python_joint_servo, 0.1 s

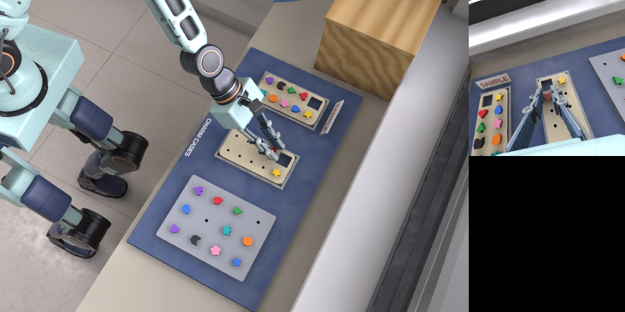R joints -52 40 -42 120 140 8 75, 599 102 50, 62 -8 -78, -14 -99 0, 19. Torso joints 300. Camera 672 -401 1098, -13 39 -91, 94 35 2
arm.servo_j([-0.913, 0.700, -0.728, 2.090, 2.446, 0.141, 1.310])
arm.gripper.move(0.019)
torso.move(0.300)

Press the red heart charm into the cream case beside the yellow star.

arm.servo_j([-0.913, 0.714, -0.729, 2.088, 2.452, 0.149, 1.312])
arm.gripper.move(0.000)
